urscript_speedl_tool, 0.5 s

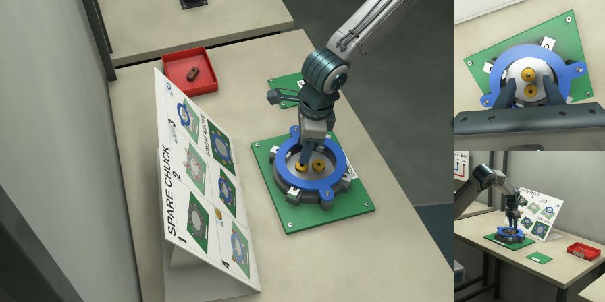R 120 843 697, -13 99 -4, 4 4 100, 46. Base. Camera 938, -5 77 64, 100 6 0

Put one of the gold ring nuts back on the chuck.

speedl(in_tool([-0.001, -0.009, 0.015, -0.07, -0.20, 0.04]), a=5)
rq_move(149)
set_base([0.000, 0.000, 0.000])
